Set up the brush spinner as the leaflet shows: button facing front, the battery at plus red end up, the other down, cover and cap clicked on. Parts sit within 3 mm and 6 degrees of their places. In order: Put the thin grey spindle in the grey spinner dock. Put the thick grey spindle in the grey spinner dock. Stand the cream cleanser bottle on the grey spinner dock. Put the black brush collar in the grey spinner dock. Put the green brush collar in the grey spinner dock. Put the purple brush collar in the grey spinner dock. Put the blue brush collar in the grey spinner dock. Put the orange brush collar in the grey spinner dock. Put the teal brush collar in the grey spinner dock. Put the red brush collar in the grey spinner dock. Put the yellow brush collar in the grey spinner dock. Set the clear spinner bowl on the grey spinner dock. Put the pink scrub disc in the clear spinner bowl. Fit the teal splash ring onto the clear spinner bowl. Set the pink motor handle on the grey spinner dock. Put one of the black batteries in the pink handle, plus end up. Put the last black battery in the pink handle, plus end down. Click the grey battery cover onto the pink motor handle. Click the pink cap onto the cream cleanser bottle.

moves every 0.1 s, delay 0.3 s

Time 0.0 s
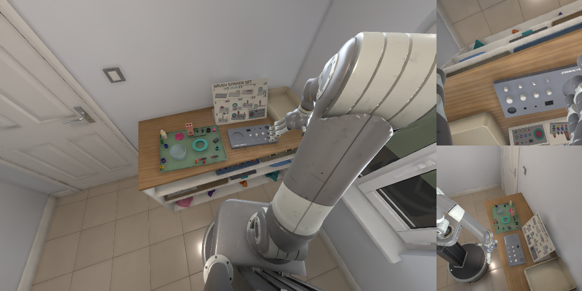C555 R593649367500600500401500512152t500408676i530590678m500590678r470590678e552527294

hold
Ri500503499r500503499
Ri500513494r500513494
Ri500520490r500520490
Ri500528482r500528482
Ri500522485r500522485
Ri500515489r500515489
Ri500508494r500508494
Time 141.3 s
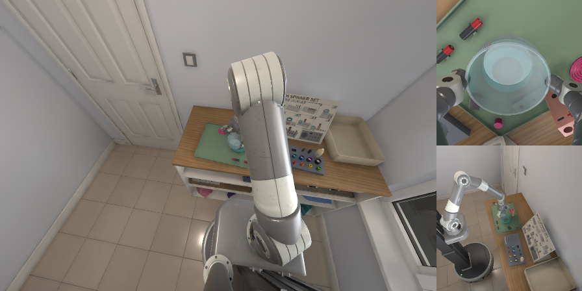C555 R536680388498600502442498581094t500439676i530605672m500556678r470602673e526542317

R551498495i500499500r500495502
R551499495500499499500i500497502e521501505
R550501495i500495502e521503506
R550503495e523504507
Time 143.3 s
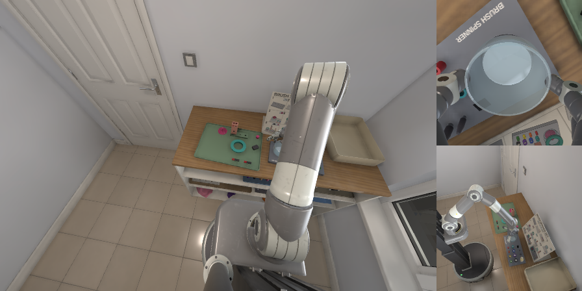C555 R605692381498600502440497580094t500439676i530595676m500556678r470595676e562551329

R499503499
R500502500
R500503500
R500504500
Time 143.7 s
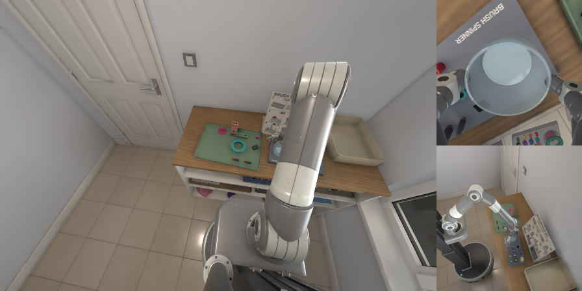C555 R605693381498600503440497580094t500439676i530595676m500556678r470595676e562551329

R500504500
R500504500
R500504500
R500503500
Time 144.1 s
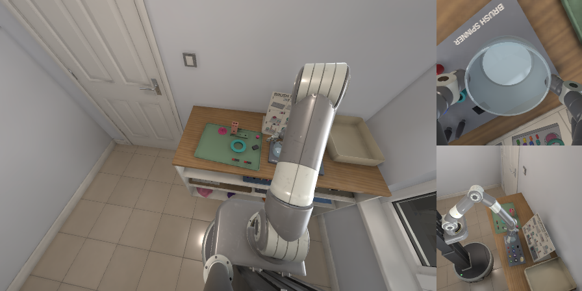C555 R605695381498600503440497580094t500439676i530595676m500556678r470595676e563552329

hold
hold
R500501500t500508501m500489500
Rt500503500m500496500
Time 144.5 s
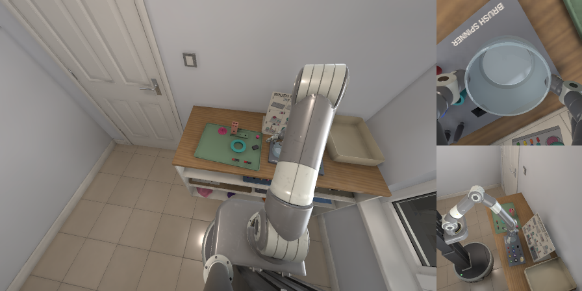C555 R605696381498600503440497580096t500438676i530595676m500557678r470595676e563553330

Rt500499500m500501500
Rt500498500m500502500
Rt500497500m500503500
Rt500496501m500504500
Rt500489501i500514492m500512500r500514493
Rt500489500i500517491r500520489
Rt500492500i500517490m500508500r500522486
Rt500498499i500515490r500516489
Rt500502500i500513490r500511491
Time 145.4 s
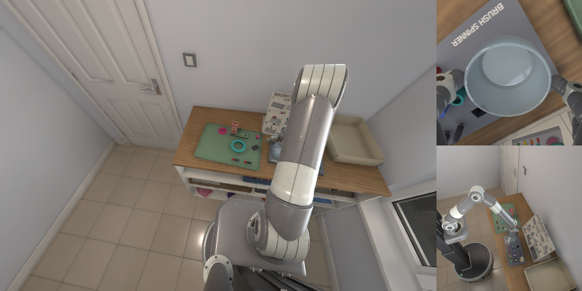C555 R605697381498600503440497580115t500429677i530605671m500567678r470605671e563553330

Rt500502500i500511492r500507494
Rr500503497
Ri500503497r500505496
Rr500505496
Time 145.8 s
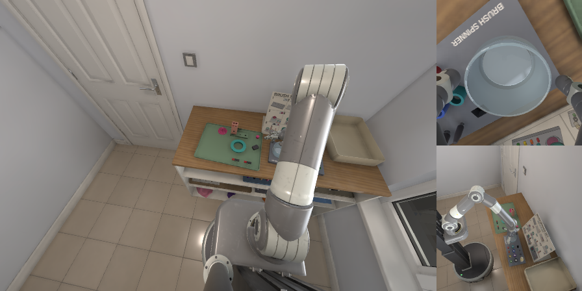C555 R605697381498600503440497580119t500427676i530621660m500570678r470620661e563553330

Rr500505496
Ri500501499
hold
hold
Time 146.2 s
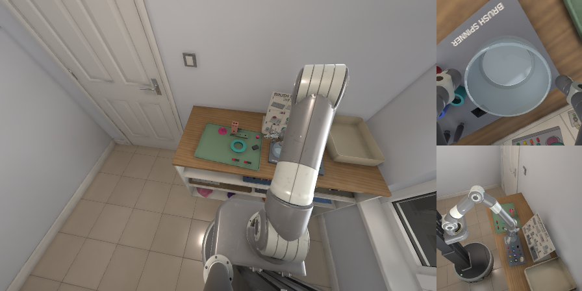C555 R605697381498600503440497580119t500428676i530624657m500570678r470624658e563553330

R500496500
R500491500
R500486499
R499484500
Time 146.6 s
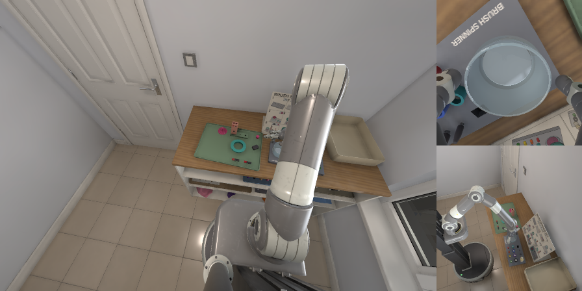C555 R605695381498600503440497580119t500428676i530625657m500570678r470625657e563552330

R497483502
R493484504t500504500m500496500
R487485507t500512500m500488500e486494496
R481484510e483494497
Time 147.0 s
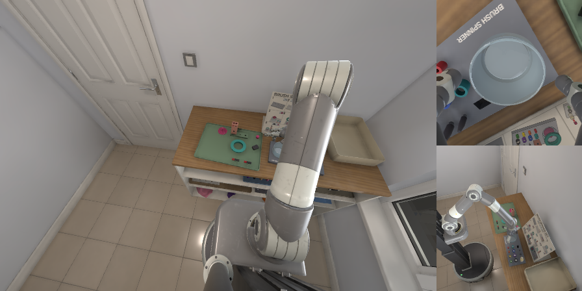C555 R604688381498600503440496580119t500428676i530625657m500570678r470625657e561549327

R475484513m500488500e482494496
R472485515500501500500t500505500m500488500e482495497
R470485517t500504500m500488500e482496497
R468486518t500506499m500488500e482497498
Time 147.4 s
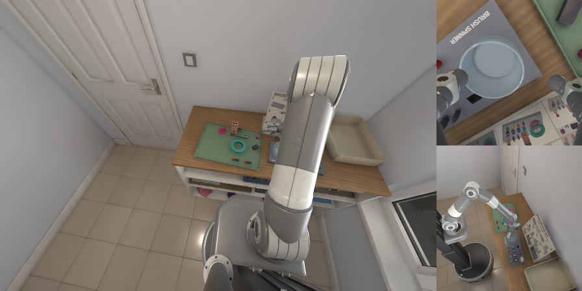C555 R596682385498600503440496580097t500438676i530625657m500558678r470625656e554546325

R467488518500500501500t500508499m500488500e482499499
R466489518t500509500m500488500
R467490517t500509500m500488500
R467490518t500512500m500488500
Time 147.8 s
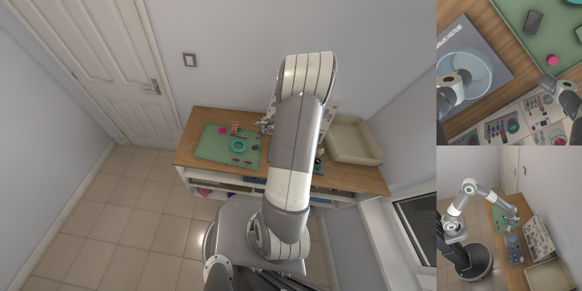C555 R582676393498600504441496581078t500443676i530625657m500545678r470625656e546544323

R466492518t500512500m500488500
R466493518500501500500t500512500m500488500
R466494518t500512500m500495500
R466495519t500512500m500495500
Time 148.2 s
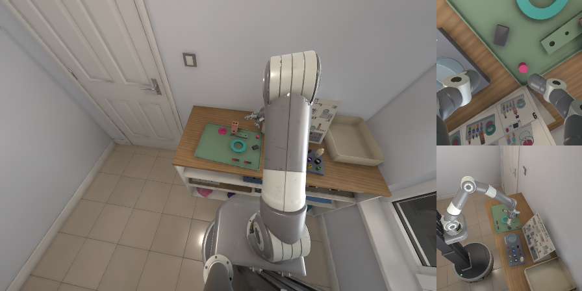C555 R567671401498600504441496581053t500454676i530625657m500531678r470625656e539545324

R465495519501500501500t500512500
R465496518t500512500
R465498518t500502499i500499501m500494498r500498502
R466500519t500503500i500500501m500499500r500499500e482512508
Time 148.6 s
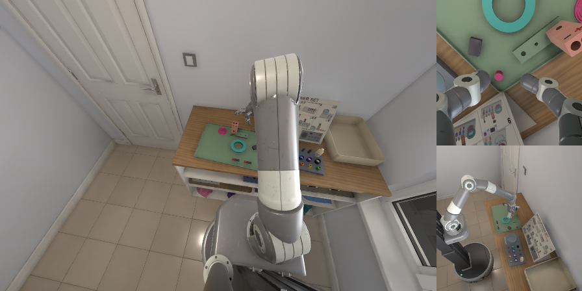C555 R552669409498600504442496582033t500467676i530625657m500523678r470625656e533547325

R466502519t500502499m500497499r500499501
R465503518t500506499i500496503m500494499r500497502
R466506518t500501500i500499500m500501500r500501499
R467509518501501501500t500503499i500499501m500497499r500499501
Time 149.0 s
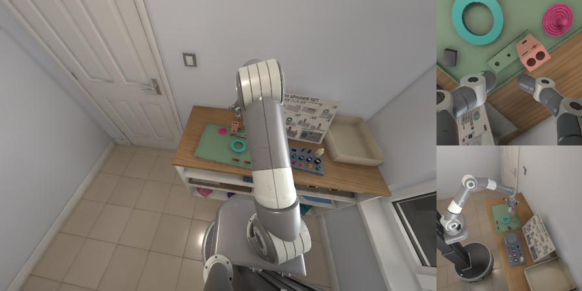C555 R536669417498600504442496582024t500473676i530625657m500520678r470624658e525553329

R468513517t500501501i500503498m500505501r500502498
R469517516
R474523514r500501499
R480527511
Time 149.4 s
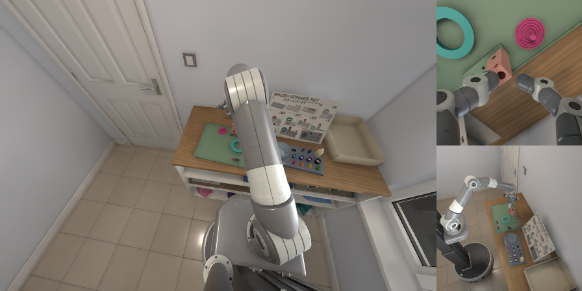C555 R519674426497600504443495582020t500476675i530625657m500519677r470624658e519560333

R488528507
R493526504
R497523502
R500519500
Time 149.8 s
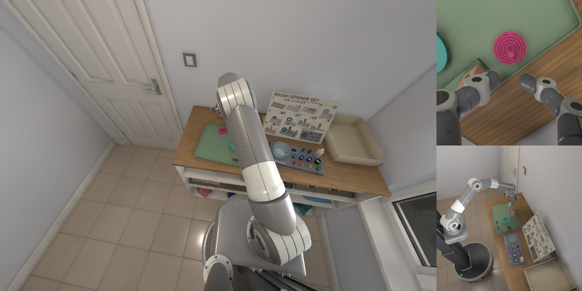C555 R512684430497600504443495582022t500476676i530625657m500522678r470625657e516571339

R501513499
R501509499
hold
R500501500
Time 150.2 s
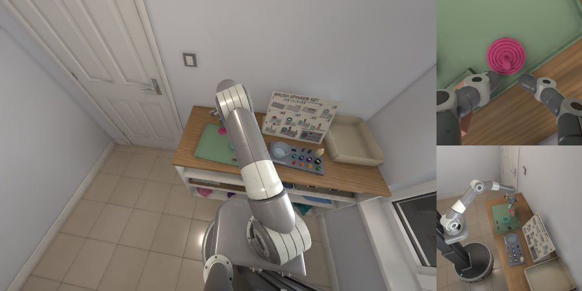C555 R511693430497600504443495582022t500476676i530625657m500522678r470625657e515575341

Re496502500
hold
hold
R500503500
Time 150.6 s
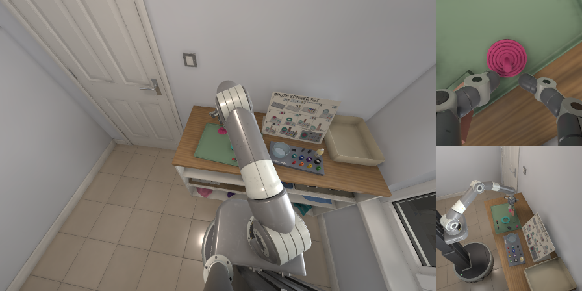C555 R511694430497600505443494582022t500476676i530625657m500522678r470625657e514576341

R500506500
R500510500
R500512499
R500512499
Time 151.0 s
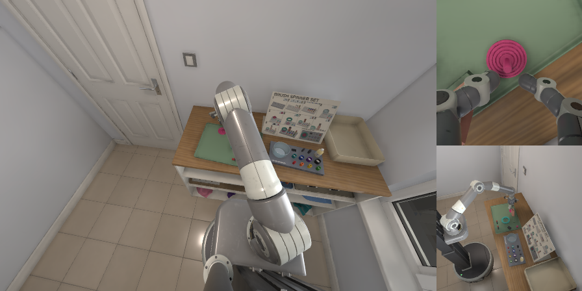C555 R511695431497600505443494582022t500476676i530625657m500522678r470625657e514577342

R500509500t500505500m500496500
R500506500
R500504500t500506500m500495500
R500503500t500506500m500495500
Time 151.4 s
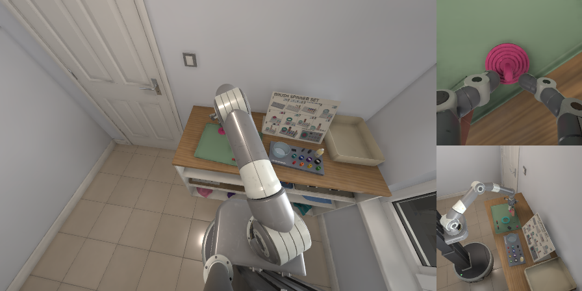C555 R511700430497600505443494582021t500477676i530625657m500521678r470625657e514580343

Rt500505500m500495500
Rt500505500m500495500
Rt500502499m500497499
Rt500505497i500497502m500492496r500495504
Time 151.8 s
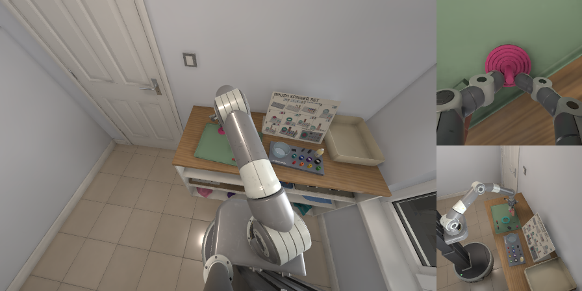C555 R511701430497600505443494582010t500483676i530625657m500516678r470625657e514580343

Rt500508496i500493506m500487494r500493506
R500499500i500492507r500493506
R500493499t500509497i500492506m500487495r500492506
R500486500i500492506r500492506
R500477500i500492506r500492506
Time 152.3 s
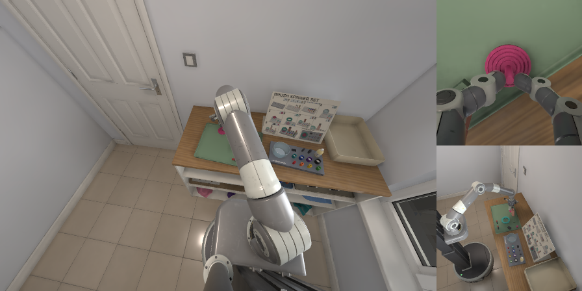C555 R511701430497600505443494582008t500484676i530620661m500515678r470620661e514580343

R500468500t500508497i500492505r500492505
R500459500i500492505r500492505
R501454499i500496503r500492505
R505456497i500494503r500492505
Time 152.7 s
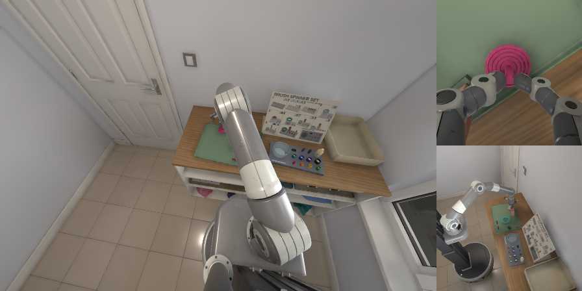C555 R511694430497600505443494582008t500484676i530612668m500515678r470611667e514574340

R511462494i500496502r500492504
R524469488i500501499r500494503e508478488
R536475482498500499500
R543482478r500496502
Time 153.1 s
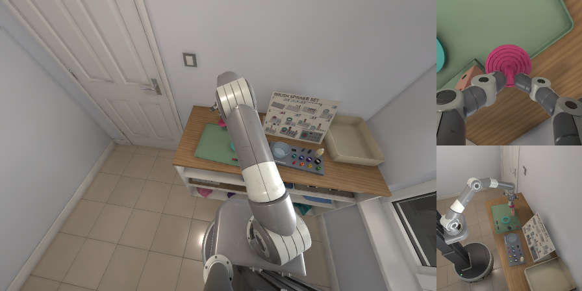C555 R512674429497600505443494582008t500484676i530604673m500515678r470602673e517564335

R547489476
R548495475
R548498474498499500500
R548501474498499499500
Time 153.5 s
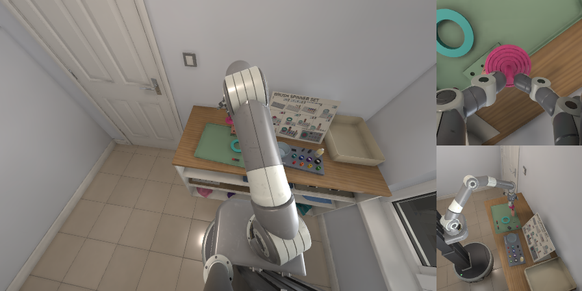C555 R528665421497600504443495582008t500484676i530602674m500515678r470596676e524552328

R548504475e516489493
R547505475499500499500e515492495
R547506475
R548508475498500500500
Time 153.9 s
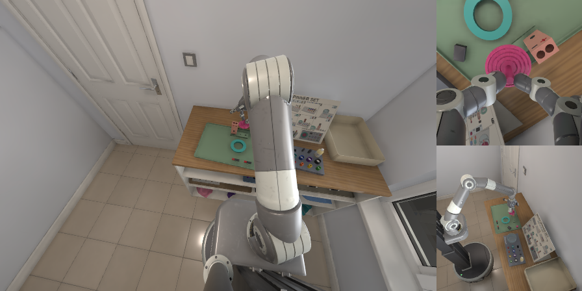C555 R550664410498600503442496581008t500484676i530603674m500515678r470595677e532546324

R548509475
R546511476499499499500
R545512476
R546514475499500499500
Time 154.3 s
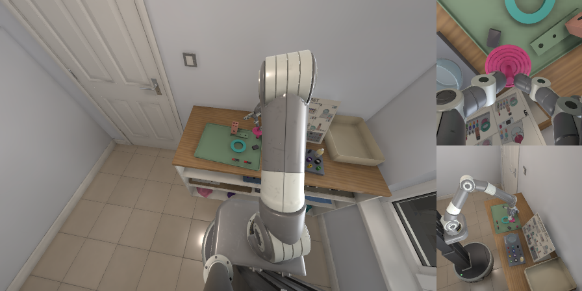C555 R571668399498600501442498581008t500484676i530603674m500515678r470595677e542543322

R545517476e519505505
R540518479499500499500e517507507
R533519483e517508507
R522520488
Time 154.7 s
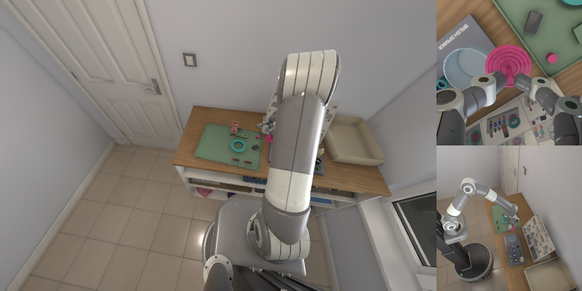C555 R592674388498600500441499581008t500484676i530603674m500515678r470595677e551544323

R512522493
R505525497
R501527499
R500522500
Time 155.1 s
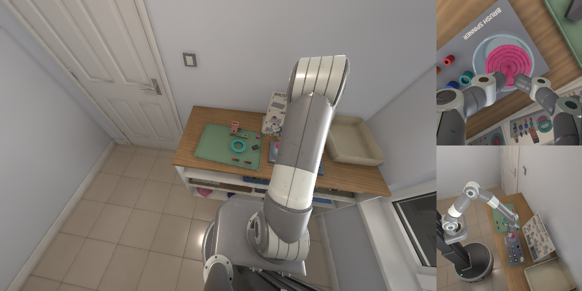C555 R605683381499600499441500581008t500484676i530603674m500515678r470595677e558548327

R500515500
R500507500
R500502500500499500500
hold
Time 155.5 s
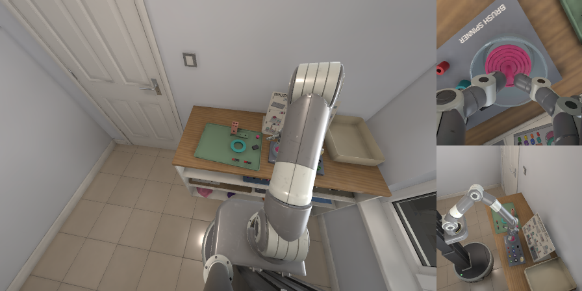C555 R605693381499600499441500581008t500484676i530603674m500515678r470595677e560553331

hold
hold
R500501500
R500503501499500501500
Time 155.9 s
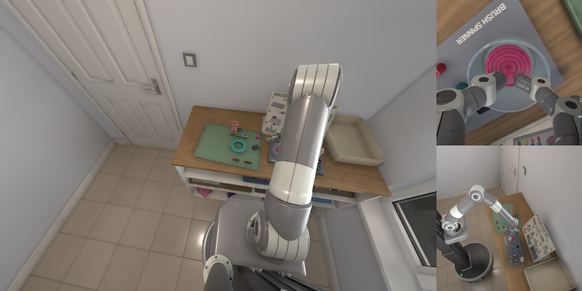C555 R606694381499600499440500580008t500484676i530603674m500515678r470595677e561553331

R500503501
R500503500
R500502500
R500503500
R500503500
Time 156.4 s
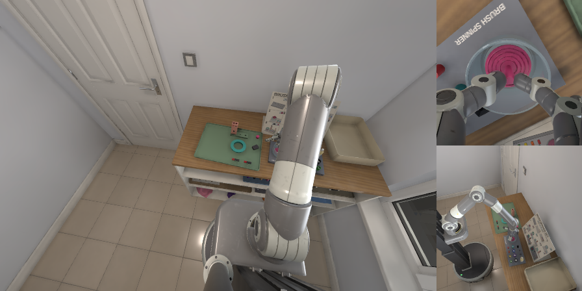C555 R605696381498600498440500580008t500484676i530603674m500515678r470595677e561555332

R500502500
R500501500
hold
hold
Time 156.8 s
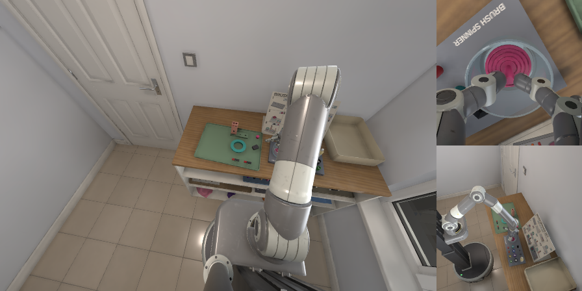C555 R605697381498600498440500580008t500484676i530603674m500515678r470595677e562555332

hold
Rt500504499i500503498m500493498
Rt500501500i500501500m500499500
Rt500498500m500501500
Rt500497500m500503500
hold
Rt500497500r500502499
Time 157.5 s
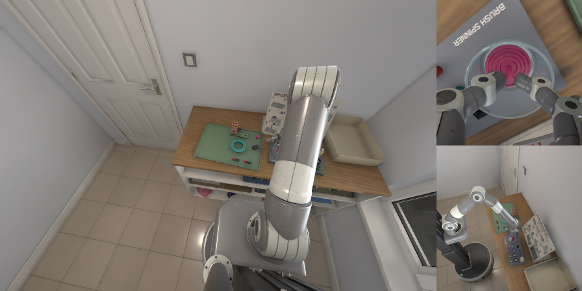C555 R605697381498600498440500580010t500483676i530603674m500516678r470595677e562555332

Ri500501499m500502500r500504498
hold
Ri500501500m500503500
Rt500499499i500499501
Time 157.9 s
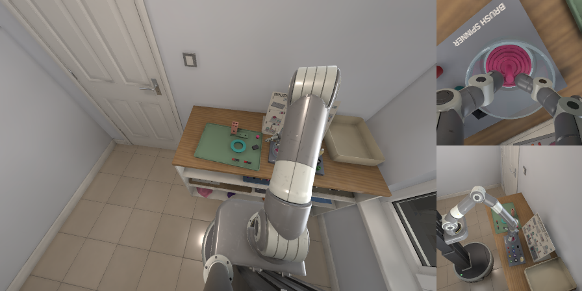C555 R606697381498600498440500580014t500480676i530604673m500517678r470598675e562555332

hold
Ri500501500m500504500
Ri500502499m500504501
R500499500
R500497500i500520485m500501500r500526482
R499494500t500495501m500505501
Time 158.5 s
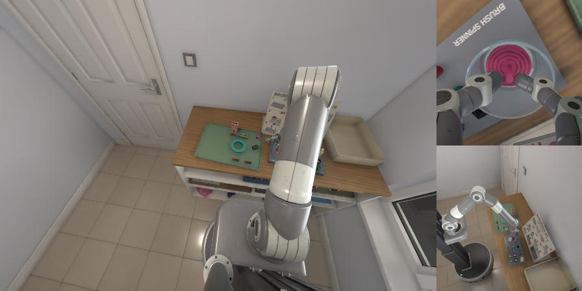C555 R606697381498600498440500580014t500480675i530605673m500517677r470598675e562555332

R499492500t500476504m500524504
R499490500t500457502i500508493m500544503r500508494
R497489500t500459501m500548500r500503498
R493488501500499500500t500463498m500548496
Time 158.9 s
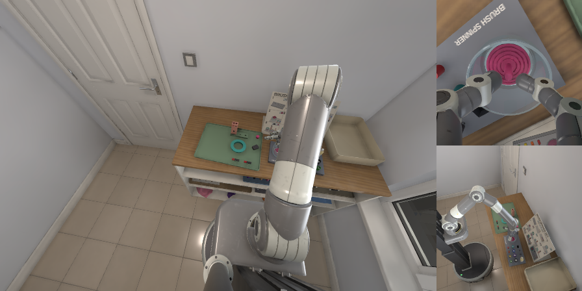C555 R605695381498600499440500580026t500475676i530621661m500524678r470622659e561554331

R489489502t500459496m500551494
R485491502499498500500t500464494m500538493
R483487504500497500500t500487498m500505499e485493495
R481486504500497500500t500499500i500502498m500491502e484492495
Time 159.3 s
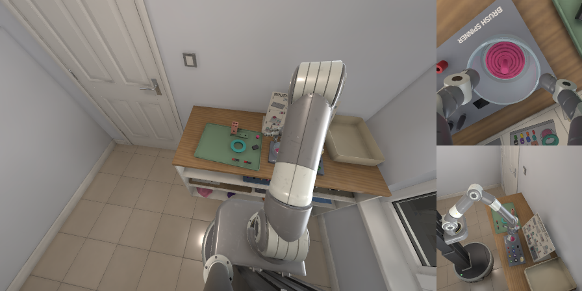C555 R603689382498600499440500580112t500436677i530623659m500571678r470625657e559550329

R478487504500497500500t500506501m500488503
R477488505500496500500t500504501
R477489505500496500500t500502501i500503497
R476489505500497500500
